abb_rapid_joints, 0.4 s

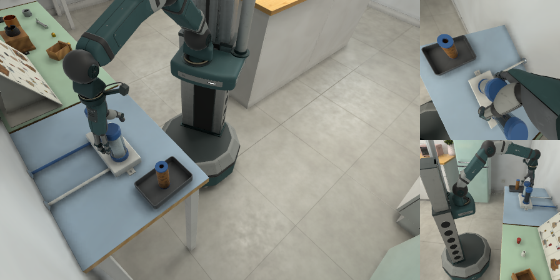R joints 8 34 71 75 0, 597 -60 951, -60 8 -80, 79 -11 -60, 95, tips 15 24 125, 24 131 110, 4 137 116. Torso joints 499. Base. Camera 1016 343 1566, -60 -15 -78, -32 95 6
MoveAbsJ [8.0,34.1,70.9,74.9,-0.2], vmax, fine, tool0;
g_MoveTo 94.8;
Set_thumb [14.8,23.9,125.0];
Set_index [24.1,130.5,110.3];
Set_middle [4.3,136.7,116.1];
Set_torso [498.9];
Set_base [0.0,0.0,0.0];

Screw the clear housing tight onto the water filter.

MoveAbsJ [7.3,36.0,67.7,76.1,-48.3], vmax, fine, tool0;
g_MoveTo 94.3;
Set_index [24.1,130.7,110.4];
Set_middle [3.7,137.6,115.5];
Set_base [-0.1,0.0,0.0];
